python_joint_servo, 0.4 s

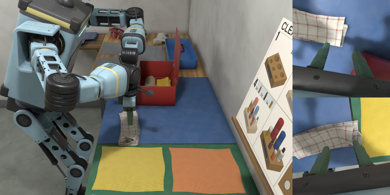R joints 104 69 -94 127 -99 79 -122, 386 -295 107, 1 5 -100, 2 -100 -5, 49. L joints 115 -1 -107 97 -90 70 -78, 373 -90 94, -1 -5 -100, -6 100 -5, 49. Torso joints 435. Base. Camera 460 -1313 769, -1 87 -48, 100 1 0
right.servo_j([1.820, 1.196, -1.646, 2.210, -1.731, 1.380, -2.137])
right.gripper.move(0.049)
left.servo_j([2.013, -0.023, -1.867, 1.696, -1.572, 1.220, -1.365])
left.gripper.move(0.049)
torso.move(0.435)
base.move(0.000, 0.000, 0.000)

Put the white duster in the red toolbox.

right.servo_j([1.767, 1.220, -1.668, 2.208, -1.782, 1.327, -2.154])
left.servo_j([1.958, -0.062, -1.906, 1.670, -1.629, 1.181, -1.332])
